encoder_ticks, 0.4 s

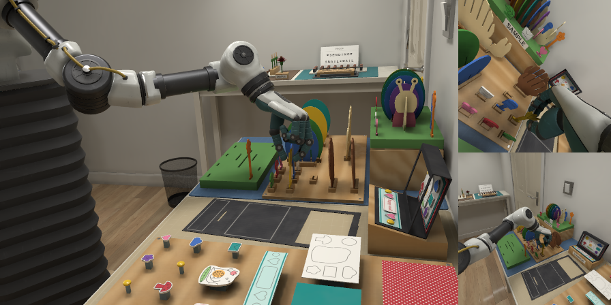R joints 16 44 69 10 -68 38, 428 -655 84, -16 -12 -98, 64 -77 -1, 12, tips 15 33 124, 23 61 125, 6 60 125, -10 40 66, -21 39 60. Torso joints 456. Base. Camera -134 -1306 383, 51 80 -31, 83 -56 -9
2233,2547,2836,2165,1273,2482,12,15,33,124,23,61,125,6,60,125,-10,40,66,-21,39,60,456,0,0,2048

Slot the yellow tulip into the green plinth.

2233,2547,2836,2166,1273,2482,2,15,37,124,23,55,126,6,54,125,-10,40,65,-21,39,60,456,0,0,2048
